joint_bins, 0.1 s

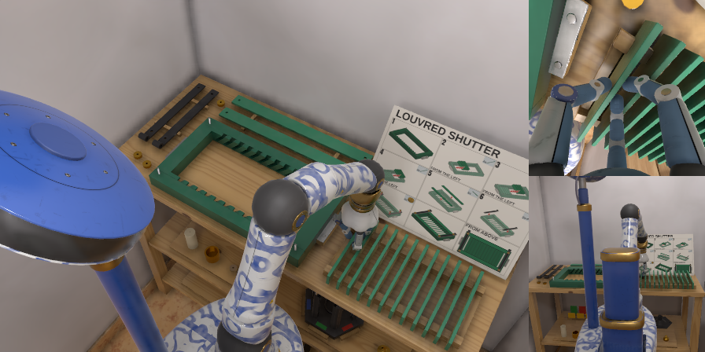R joints 0 16 -8 112 3 52 79, 460 -49 52, 0 0 -100, 3 -100 0, 17, tips 0 -16 147, 14 8 147, -14 8 147. Torso joints 459. Base. Camera -253 -302 1220, 50 37 -78, 57 -82 -3

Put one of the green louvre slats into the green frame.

128 128 128 128 128 128 128 15 128 129 128 127 127 128 129 127 128 128 128 128 128
